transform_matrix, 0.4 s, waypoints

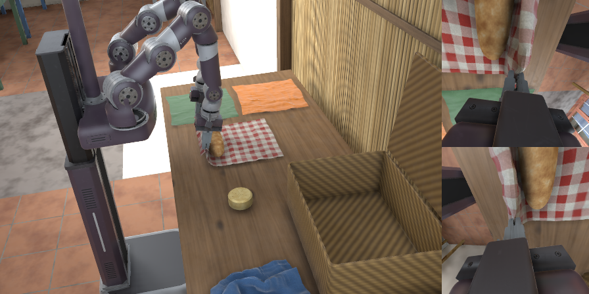R 311 -91 85, -21 1 -98, 98 -1 -21, 2. L 318 133 86, -24 -5 -97, -97 2 23, 9. Base. Camera 181 -1540 1011, 11 83 -54, 98 -18 -8
right matrix: 0.013 0.978 -0.209 0.311 1.000 -0.010 0.014 -0.091 0.011 -0.209 -0.978 0.085; gripper: 0.002
left matrix: -0.011 -0.972 -0.235 0.318 -0.999 0.023 -0.050 0.133 0.054 0.234 -0.971 0.086; gripper: 0.009
base: 0.000 0.000 0.000

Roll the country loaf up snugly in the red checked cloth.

right matrix: 0.016 0.986 -0.164 0.312 0.999 -0.007 0.054 -0.092 0.052 -0.164 -0.985 0.086; gripper: 0.001
left matrix: -0.021 -0.984 -0.177 0.316 -0.998 0.032 -0.057 0.133 0.061 0.176 -0.983 0.086; gripper: 0.004
